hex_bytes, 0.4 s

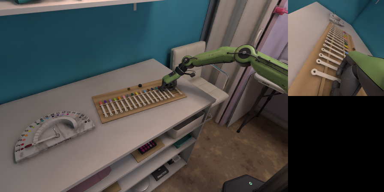R 180 650 841, -3 100 0, -97 -3 -22, 6, tips 17 32 107, 18 62 108, 7 43 75, -10 40 67. Base. Camera 659, 3 64 77, 100 -4 0

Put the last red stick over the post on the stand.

800800800800800800FCF7FF8418008017BE7FE800800800800800800800800800
